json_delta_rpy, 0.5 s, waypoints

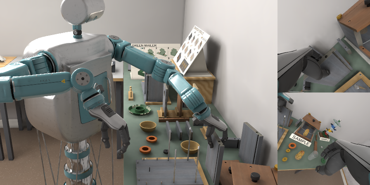R 463 -311 304, 0 0 -100, 100 1 0, 35, tips 15 21 125, 22 72 125, 4 72 125. L 653 108 161, 0 0 -100, -83 -56 0, 13, tips 16 -34 124, 21 -62 125, 4 -61 126. Base. Camera 937 -950 788, -49 80 -36, 85 53 2

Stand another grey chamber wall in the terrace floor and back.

{"right": {"position": {"x": -0.6, "y": 0.0, "z": 0.1}, "thumb": {"thumb_x": -0.1, "thumb_y": 0.1, "thumb_z": 0.0}, "index": {"index_x": 0.0, "index_y": 0.1, "index_z": 0.0}, "middle": {"middle_x": 0.0, "middle_y": 0.1, "middle_z": 0.0}}, "left": {"position": {"x": -18.8, "y": 12.3, "z": 109.6}, "rotation": {"roll": 0.0, "pitch": -0.2, "yaw": -7.7}, "grip": 0.00, "thumb": {"thumb_x": 1.6, "thumb_y": -18.4, "thumb_z": -6.8}, "index": {"index_x": -0.4, "index_y": 11.1, "index_z": -4.0}, "middle": {"middle_x": 0.5, "middle_y": 6.6, "middle_z": -2.5}}}
